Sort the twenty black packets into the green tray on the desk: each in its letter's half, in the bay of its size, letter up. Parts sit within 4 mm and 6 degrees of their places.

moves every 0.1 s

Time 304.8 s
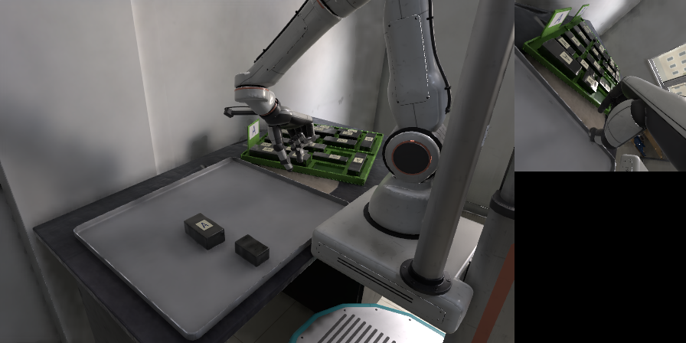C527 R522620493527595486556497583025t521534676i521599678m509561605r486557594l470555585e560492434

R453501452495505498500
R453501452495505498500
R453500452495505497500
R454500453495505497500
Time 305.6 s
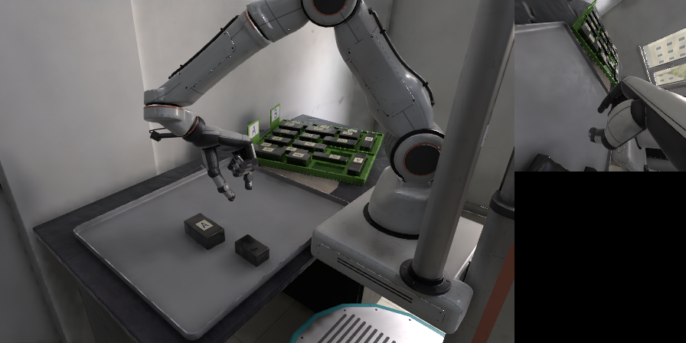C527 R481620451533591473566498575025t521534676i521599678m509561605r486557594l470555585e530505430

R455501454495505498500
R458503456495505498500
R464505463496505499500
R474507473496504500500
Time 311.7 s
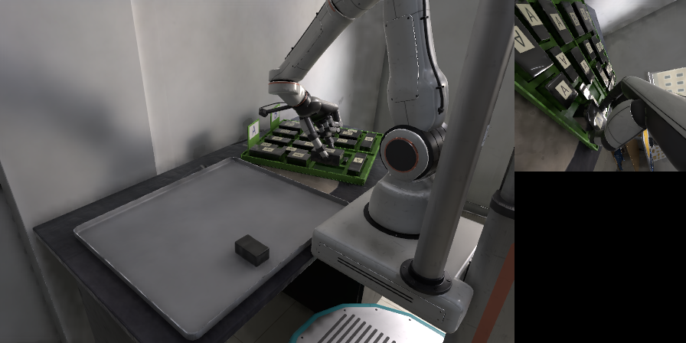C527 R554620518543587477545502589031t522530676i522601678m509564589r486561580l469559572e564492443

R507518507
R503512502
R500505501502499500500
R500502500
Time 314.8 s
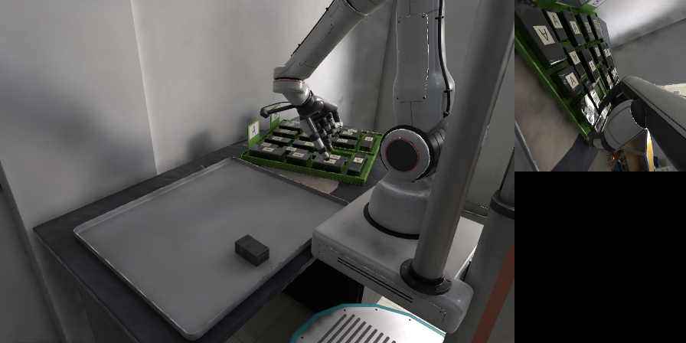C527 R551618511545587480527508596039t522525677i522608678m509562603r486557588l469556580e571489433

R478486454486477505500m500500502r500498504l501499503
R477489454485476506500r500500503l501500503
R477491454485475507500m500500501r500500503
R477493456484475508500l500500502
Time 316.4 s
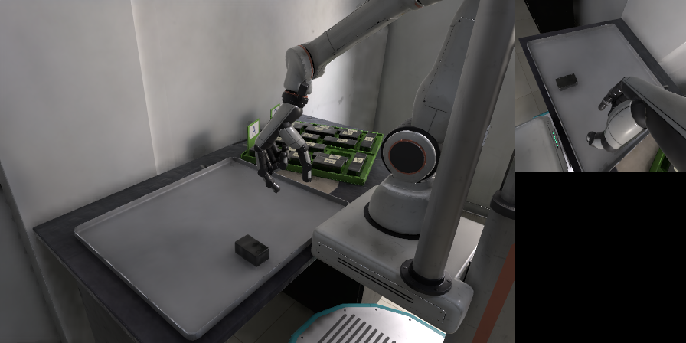C527 R517611449537590475409540510039t522525677i522608678m509562605r486557594l470555585e594490412

R475506466488476512500
R474507464489476512500
R472509463489476512500
R471511463490476513500
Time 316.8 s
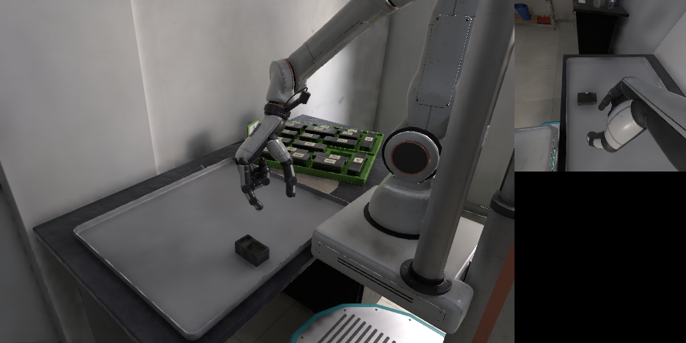C527 R504614431532591474409522465039t522525677i522608678m509562605r486557594l470555585e582488421

R472514465491477512500
R473516467491479511500
R478516474493484509500
R485514482495489507500
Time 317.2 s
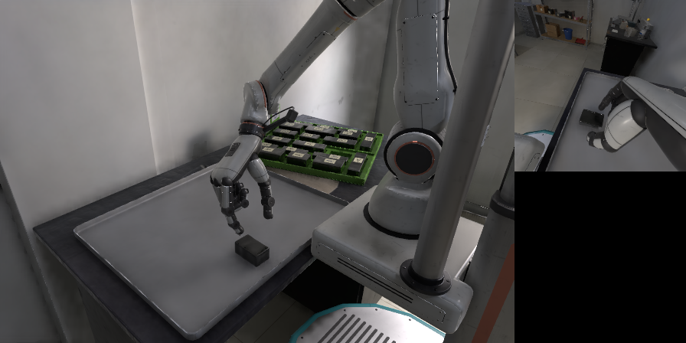C527 R492621418528593475423505436039t522525677i522608678m509562605r486557594l470555585e565490429

R492511489496494505500
R497508495497498503500
hold
R501501500
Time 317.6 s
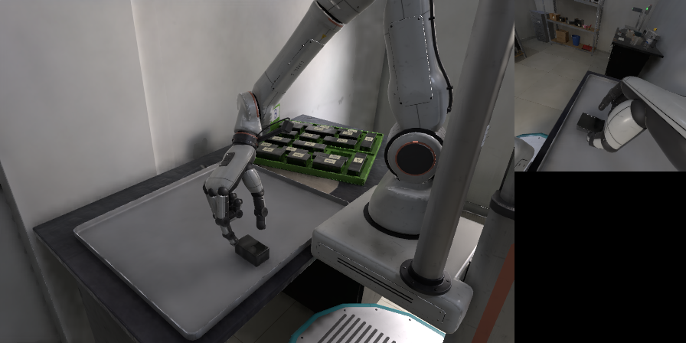C527 R490625415525593473427500431039t522525677i522608678m509562605r486557594l470555585e559491431

hold
R501499500500500500500
R501499500
Rt500502500i500499500
R500502501500498500500t500506499i500495499m500500499r500501499l501501499
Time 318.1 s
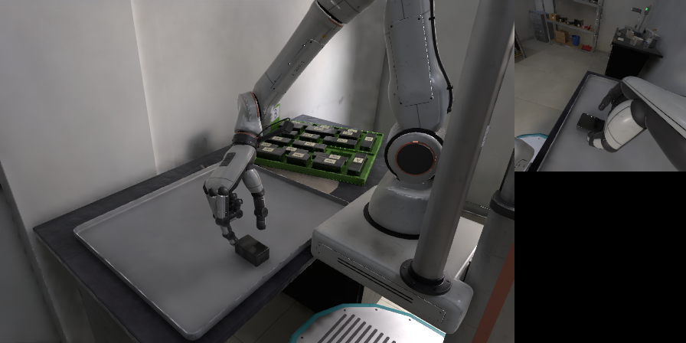C527 R490625415525593473427500431039t522525677i522608678m509562605r486557594l470555585e559491431

R500505501500497500500t500502500i500498500m499500500r500501500l501500500
R500507501
R501508500500499500500m500500501
R501513500
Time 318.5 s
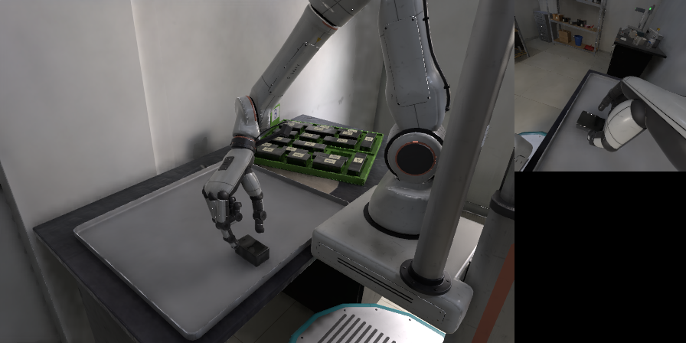C527 R490628415526593474429500429036t522527677i522606678m508562605r486557594l470555585e556493433

R501517500
R501515501
R501510501
R501504500
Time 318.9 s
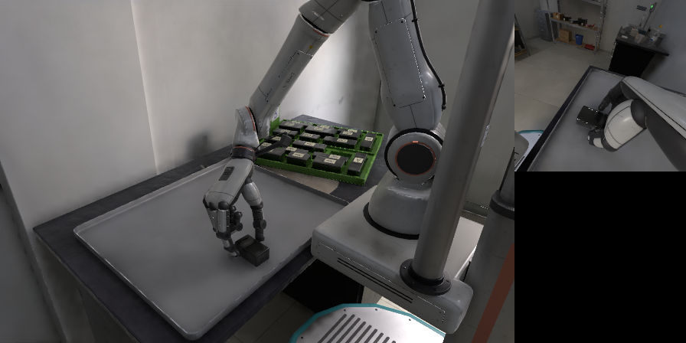C527 R490634415527593474430500429036t522527677i522606678m509562606r486557594l470555585e551495435

R501501500501500501500
hold
hold
Rt500504500i500496500
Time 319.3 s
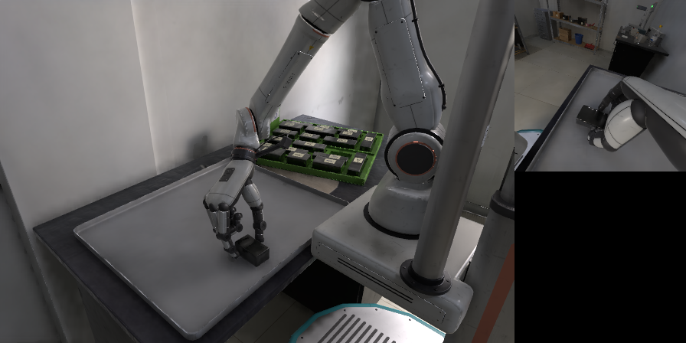C527 R490634415526593474430500429036t522527677i522606678m509562606r486557594l470555585e551494435

Rt500509500i500491500
Rt500502500i500498500
Rt500511498i500489498m500500498r500500498l500501498
Rt499502500i499496500m500501500r499500500l500501500
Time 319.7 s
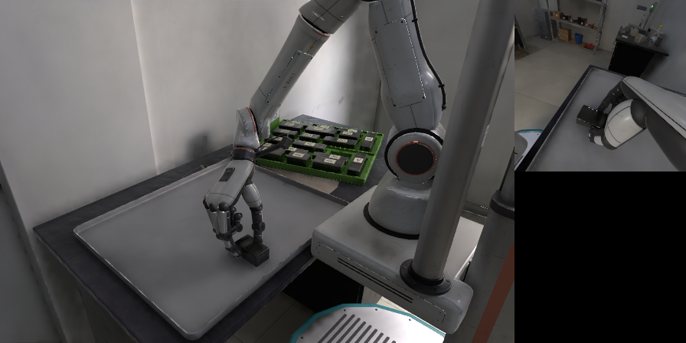C527 R490634415526593475430500429026t522533677i522600678m509562605r486557593l470555584e551494435

Rt499504500i499495500m500500501
Rt501509498i501491498m500500499r499500500l500500499
Rt502524494i503476493m500500496r500500496l500500496
Rt504536488i506464487m500499495l501500496
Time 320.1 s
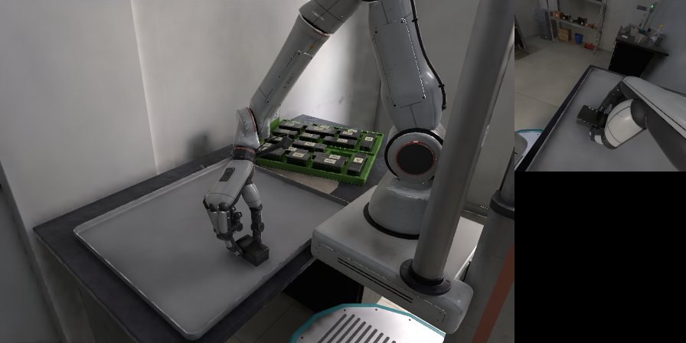C527 R490634415526593475430500429022t521536676i521596678m509562602r486557591l470556582e551494435

Rm500500495r500500496l501501496
R501498500t504538488i506463487m500500495r500501496l501501497
R501495500t503537488m500500496r500501496l501501497
R501491499500500499500m500500496r500501496l500501497
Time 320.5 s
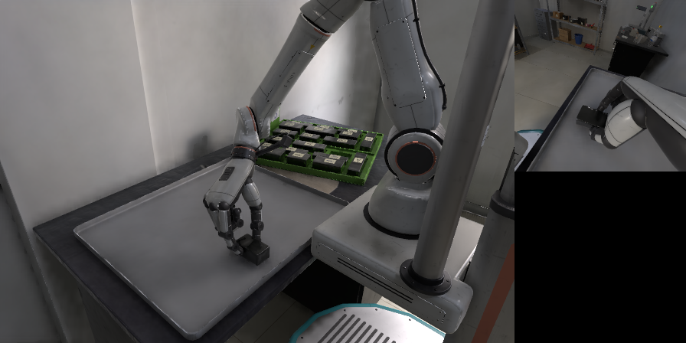C527 R490633415526593474430500429021t521537676i524596678m509562597r486558586l470557578e552494434

R505484497503500497500t504537488m500500496r500501496l500501497
R508477495507499495500
R512472493513498493500t505536488i503464487m500500496r500501496l500501497
R513472493518498490500
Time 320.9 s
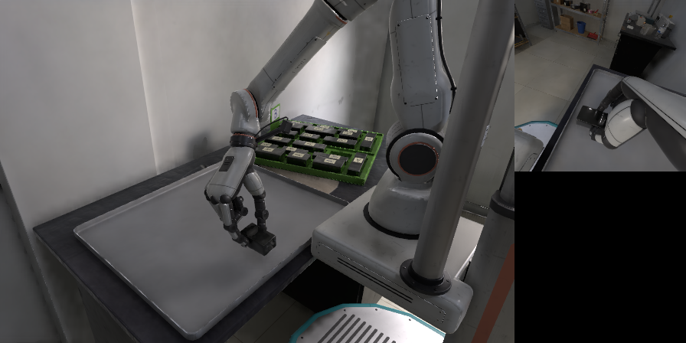C527 R494624413534593488431516429021t521537676i522596678m509562592r486559582l469559574e562491428

R510475496523499490500t506536488i504465487m500501497r500501497l500501497
R505481501526500493500t505535489i505466488m500502498r499502498
R498486504528502497500
R493491505528503500500
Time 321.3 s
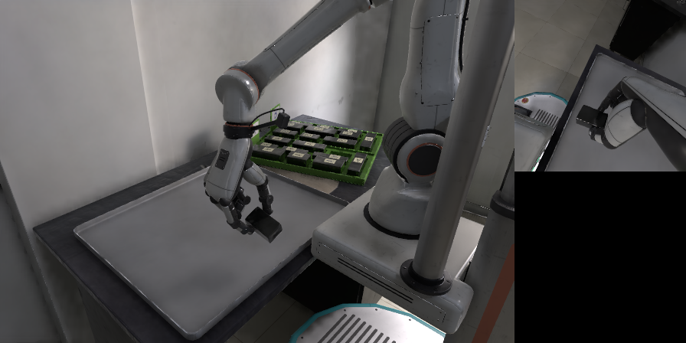C527 R496616415542588522432547444022t522537676i522596678m509564589r485560579l469560572e574489422

R490494504528505503500t504534490i505467489
R489496503527506507500t504532490i505468490r500501500
R488498501526506508500i505469490
R487500500526506509500i504469490
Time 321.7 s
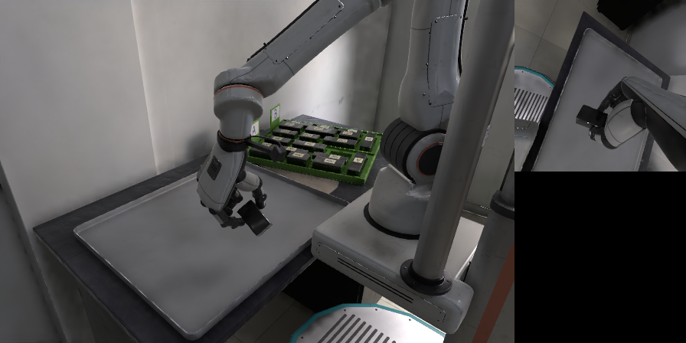C527 R490614418539577550423557472022t522537676i523596678m509564589r486561579l469560572e574489420

R484502499526506510500t503531491
R481503499527505511500t503532490i504468489
R475504497526504513500
R470505494526503515500
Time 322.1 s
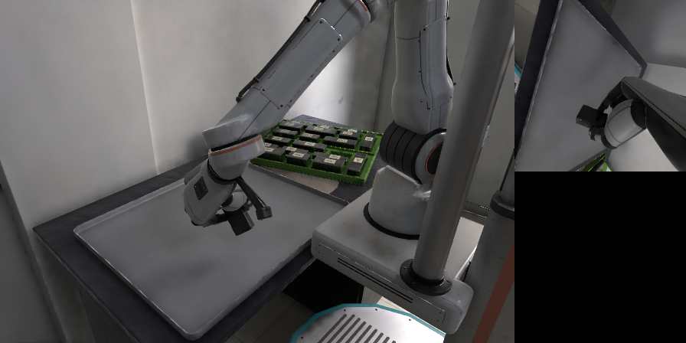C527 R480615418532561573412547500022t522537676i522596678m509564589r486561579l469560572e561491413

R463507488524500518500
R458510483522497520500
R455513476519495521500
R456516472515494522500
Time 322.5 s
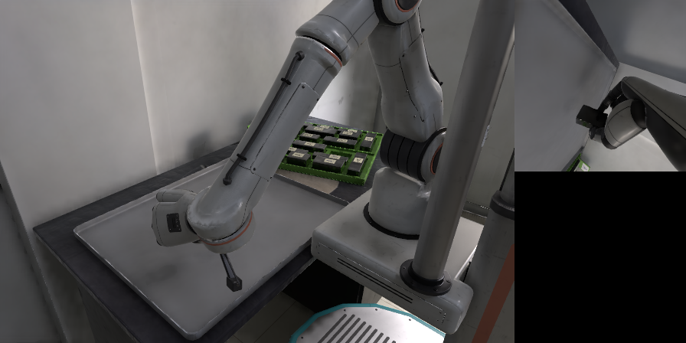C527 R461618410515545588402518508022t522537676i522596678m509564589r486561579l469560572e543501396

R464517473511494519500
R474516479508495514500
R484513486505496508500
R492511493503497504500
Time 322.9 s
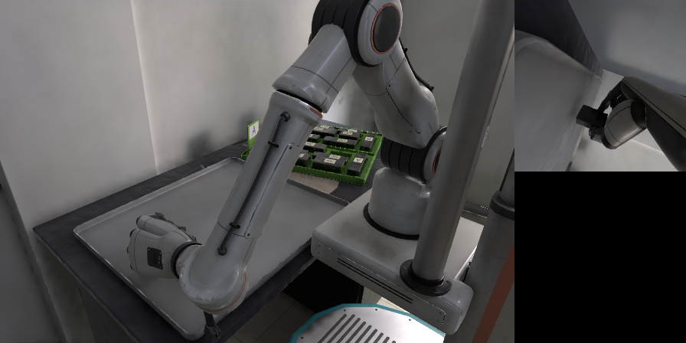C527 R450624402503538593400500504022t522537676i522596678m509564589r486561579l469560572e532513384

hold
hold
hold
hold
R500500500
